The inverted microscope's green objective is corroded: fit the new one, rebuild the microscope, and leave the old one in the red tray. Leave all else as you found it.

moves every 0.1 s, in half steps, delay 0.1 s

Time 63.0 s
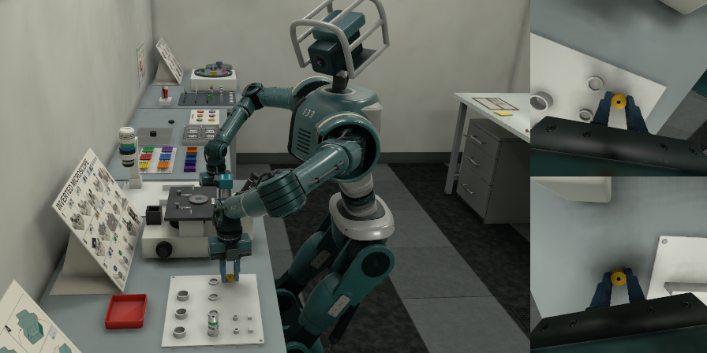C523 R466715674500600500407500465024e498627734 L486714555500600500598500520024e516621497

Le501502498
L500506500
L500506500501498498500
hold
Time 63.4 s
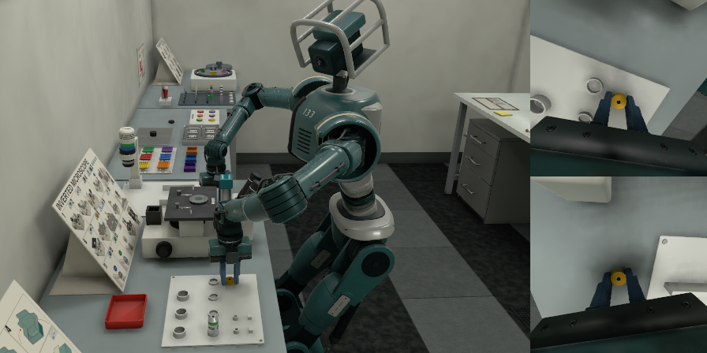C523 R466715674500600500406500465024e498627733 L485714555500600500598500520024e516621497

R500504500500500500514 L500506500501500498512
hold
hold
hold
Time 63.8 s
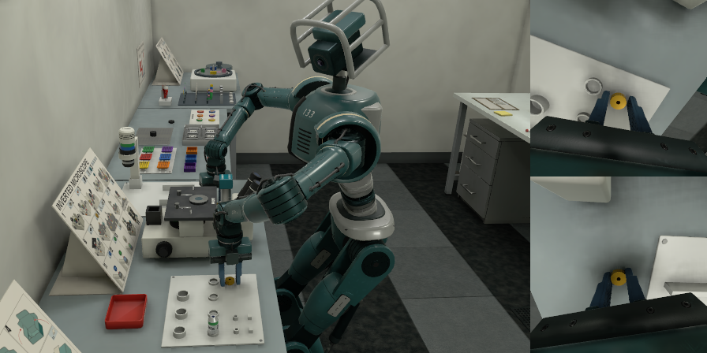C523 R466715674500600500406500465024e498627734 L486715555500600500598500520036e516621497

hold
hold
R501498498 L497498500
R501480498 L497482500
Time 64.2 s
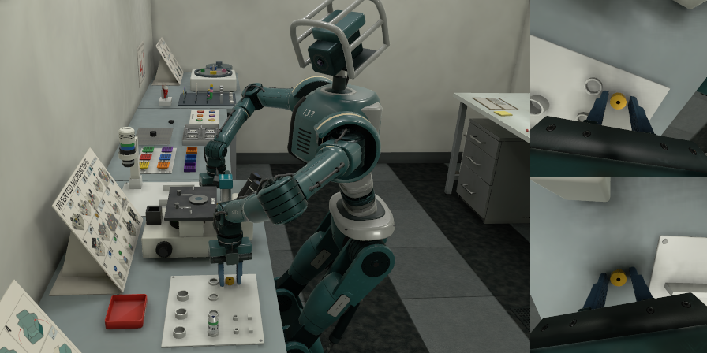C523 R466715674500600500406500465038e498627733 L486715555500600500598500520036e516621496

R498460499497502500500 L497458500500502500500
R499448494486516499500 L491428505500512500500
R499446489474530495500 L477410510500526500500
R497458485466540491500 L458410518500546500500e484454511
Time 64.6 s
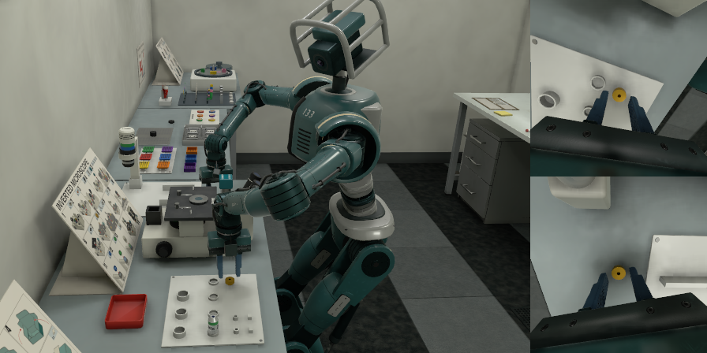C523 R466706672500600493404498473038e502624738 L484703555500600500599500514036e518615495

R499472482463542489500 L443414521500564500500e470452522
R499482482463544486500 L433414524500572500500e466456527
R498484483462544483500 L435414525501572498500e468460528
R498484483463542479500 L435416525503572500500
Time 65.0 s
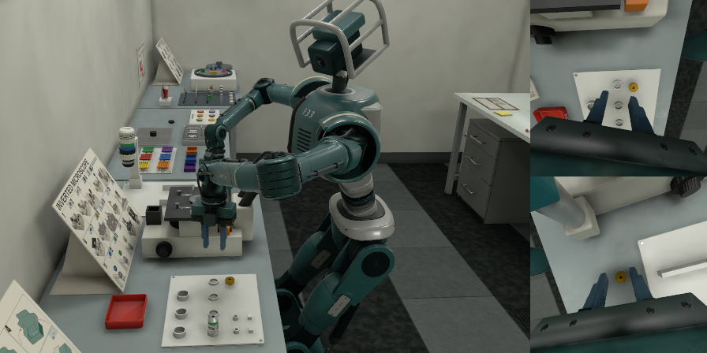C523 R466700668503594466400505505038e510624743 L471684560500600500594500467036e511606501

R498484483463540476500 L434416530502576501500
R498484483462538473500 L437426542502580501500
R498482483464536472500 L440436557500586503500e450474558
R499482484463534469500 L445456577499588502500e443482570
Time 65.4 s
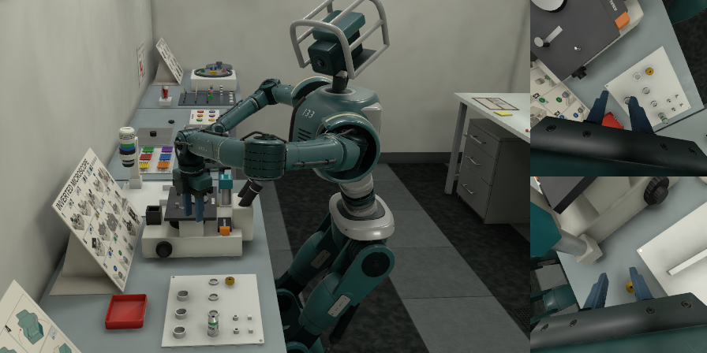C523 R465696664505580440409529530038e515626745 L457666568500600501560500420036e502600511

R499482484463532466500 L454474591500588500500e440492580
R499482484464530465500 L460486601502586501500e445500584
R498480483464528462500 L464490601500584503500e451502589
R499480484463524459500 L467494598502580501500e458504589
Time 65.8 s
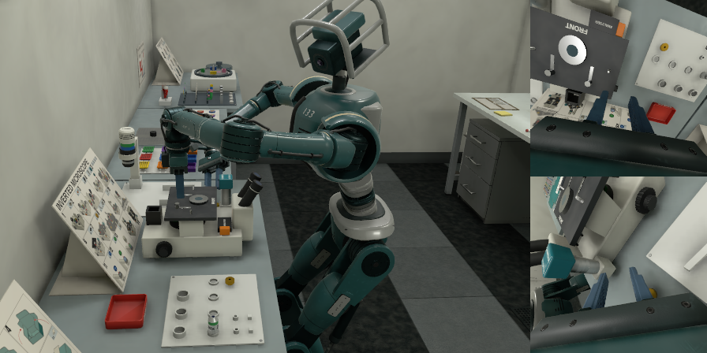C523 R465692661506559419430560538038e517628746 L447661589501600500498500400036e490599530

R498480486465522457500 L469494592502574501500
R498478486463518456500e502532494 L476496573502560501500
R498478486463516456500e506544492 L485498549502540501500
R499478484466512453500e509550489 L492500524502520501500
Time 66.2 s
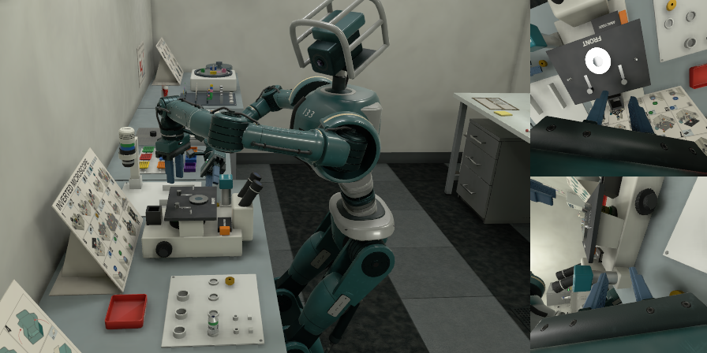C523 R464687658507529405464590524038e517635744 L441660608501600500448501415036e484601545

R499478482466510453500e514562485
R501480470468506457500e516570479
R502482458471504462500e512570474
R502486456484502478500e508552476
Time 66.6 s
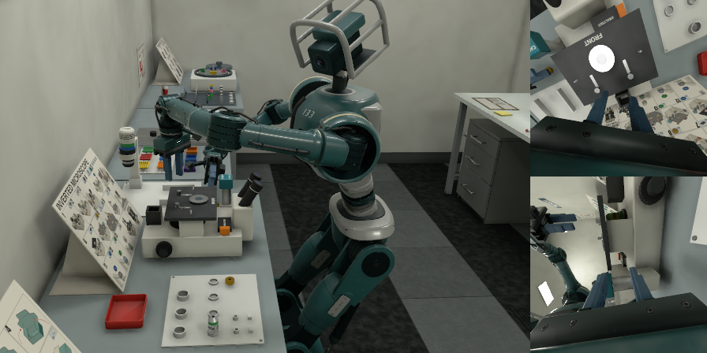C523 R464683653508505400493600505038e520649740 L441660609500600501446501416036e484601546

R503494460e505534484
R501496476 L500500500
hold
hold
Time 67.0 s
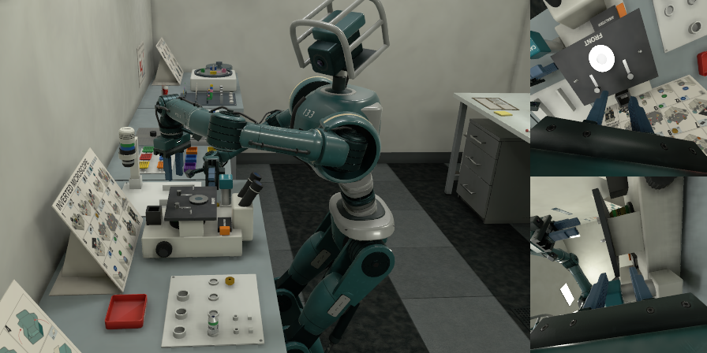C523 R465681646508501400500600501038e520654738 L441660609500600501446501416036e484601546

hold
R500500500498500499500
R500500497
R501500483
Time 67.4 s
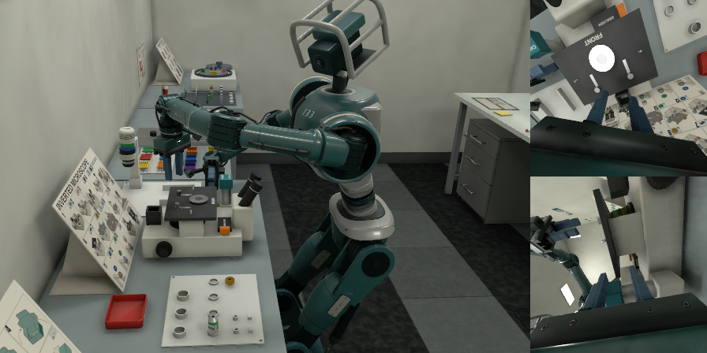C523 R465681646508500400500600500038e520654737 L441659609500600501446501416036e484601546

R503498467e501522486
R503496454e503532480
R502496451e500532477
R502496456e500530477
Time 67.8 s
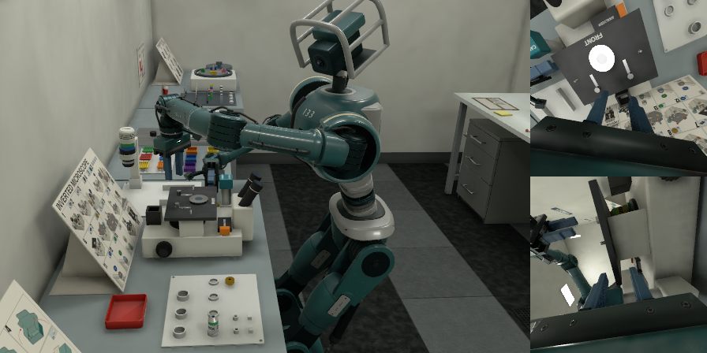C523 R465680637508500400500600500038e520660733 L441659609500600501446501416036e484601546

R503498464e502526478
R502498478
R501500493
hold
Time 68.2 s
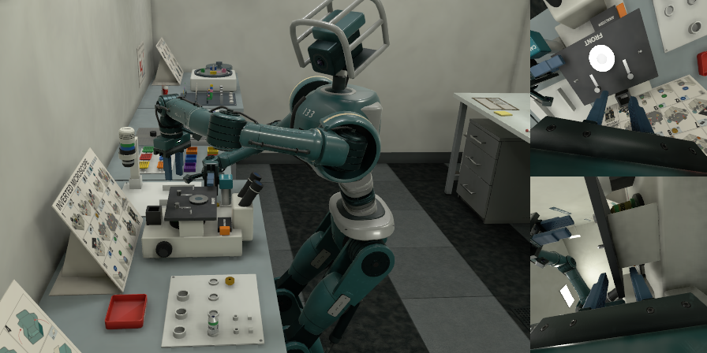C523 R466680631508500400500600500038e520663730 L441659609500600501446501416036e484601546

R500500500500502500462
hold
hold
hold
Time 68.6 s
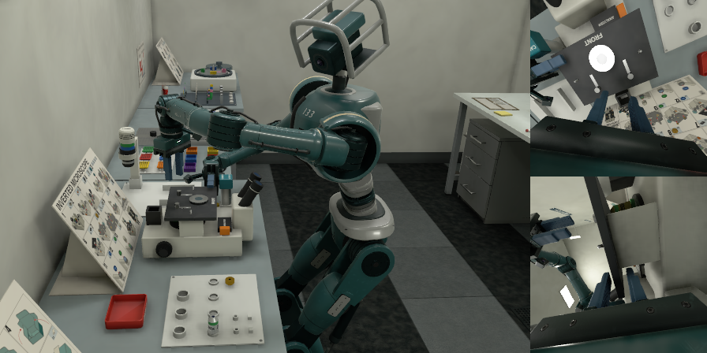C523 R466680631507500400500600500019e520663731 L441660609500600501446501416036e484601546

hold
hold
hold
hold
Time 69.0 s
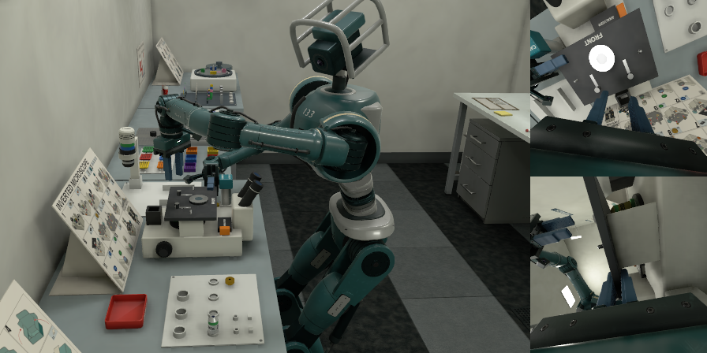C523 R466680631507499400501600499010e520664730 L441659609500600501446501416036e484601546

R500494500500500503500
R500488500499500502500e504506498
R500480500e507508498
R500474500496500502500e507506498
R500468500e505506496
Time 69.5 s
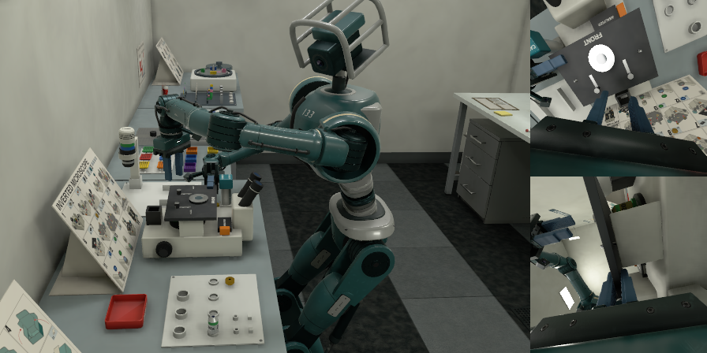C523 R466678632507502400502600502010e521663731 L440660609500600501446501416036e484601546

R500464500e506508495
R500464500e505508496
R500466500e504506498
R500472500495500504500e502504497
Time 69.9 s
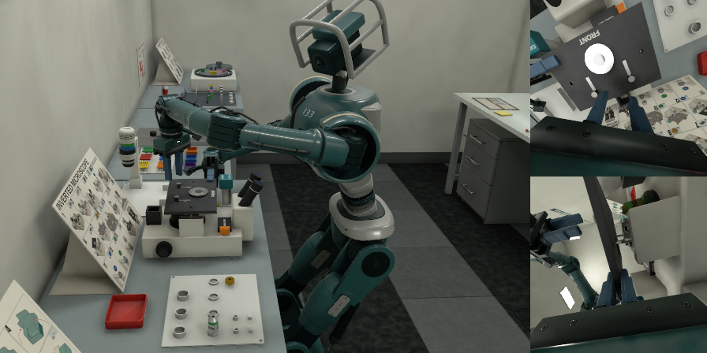C523 R465672632507502400502600502010e521663732 L440660609500600501446501416036e484601546

R501478498e501502498
hold
R501492498492500504500
R500494500492500504500
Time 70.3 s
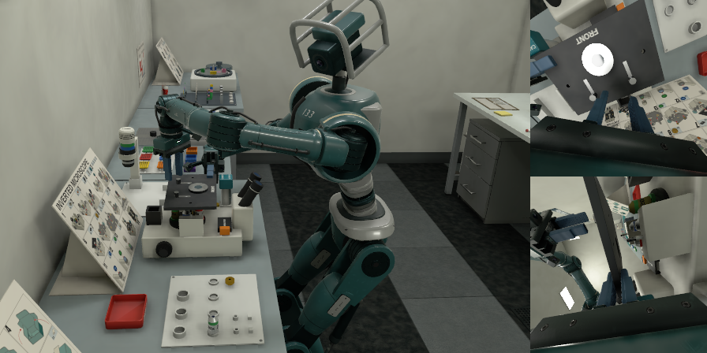C523 R466669632507502400501600503010e521662732 L440660609500600501446501416036e484601546

R500494500491500505500
hold
hold
hold
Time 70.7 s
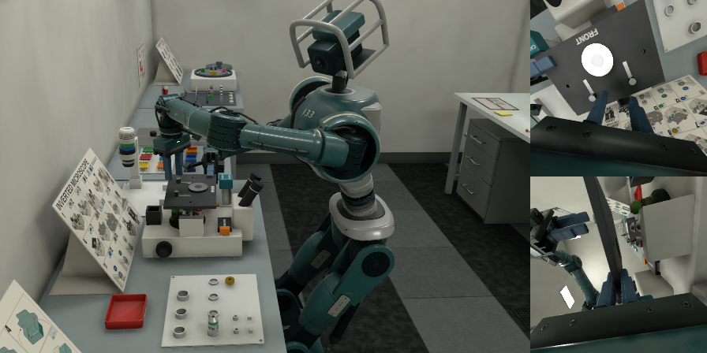C523 R465669632507501400500600501010e521663732 L440660609500600501446501416036e484601546

R501494498490500503500
R500494503
R500494510
R498494522
R498494532
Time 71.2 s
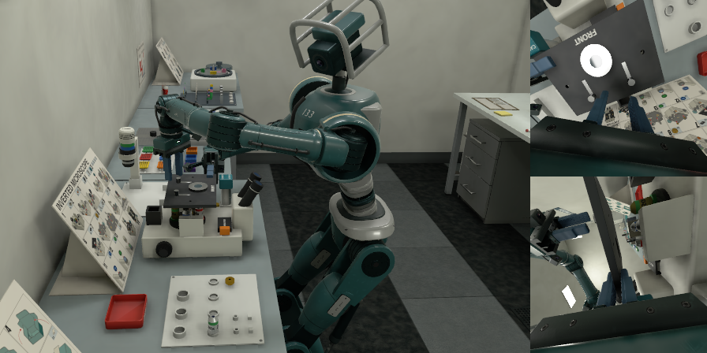C523 R465669633507500400501600500010e522663732 L440660609500600501446501416036e484601546

R498494542
R496494550
R496496558e517492513
R495494562e520496510
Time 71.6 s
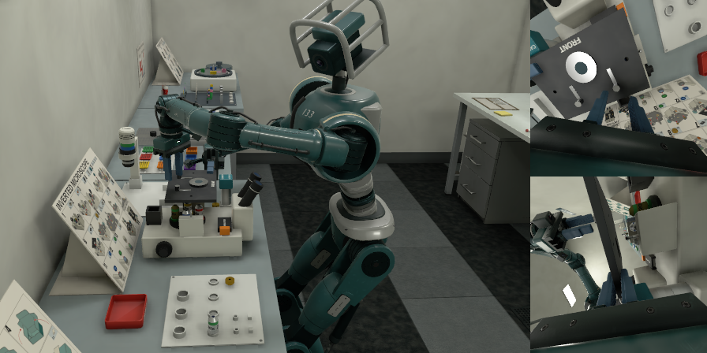C523 R464669643507500400500600500010e526660736 L440660609500600501446501416036e484601546

R494496566e523506503
R494494566e520504503
R495494565e518504504
R494494566e516508499
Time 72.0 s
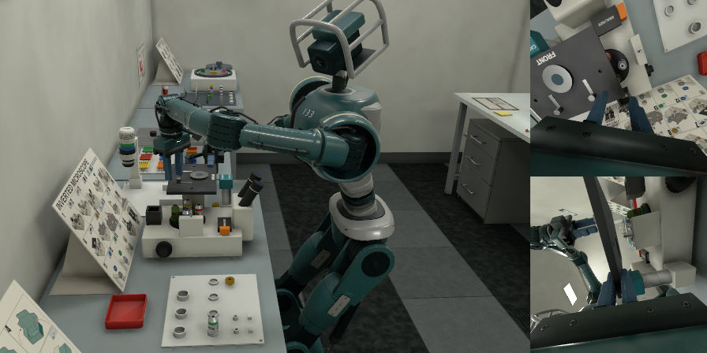C523 R463669660507500400500600500010e530659738 L440660609500600501446501416036e484601546

R494496566e511506499
R494494566e508508496
R495494565e506510495
R495494559e502504497
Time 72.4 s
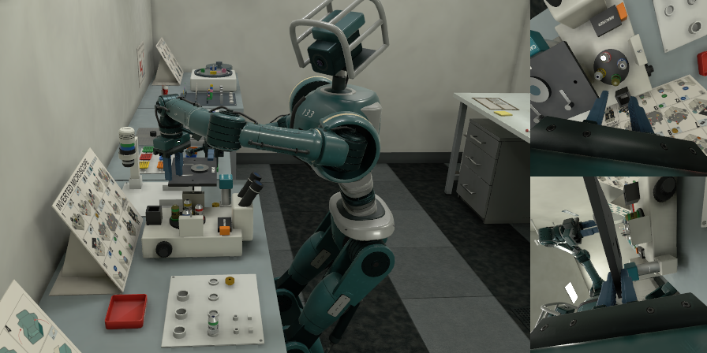C523 R462669673507500400500600500010e531659739 L440660609500600501446501416036e484601546

R495496552e497500500 L500510500
R497494543e497498500 L500530503
R498494532e497500500 L499554507
R498492522e497502498 L500572510
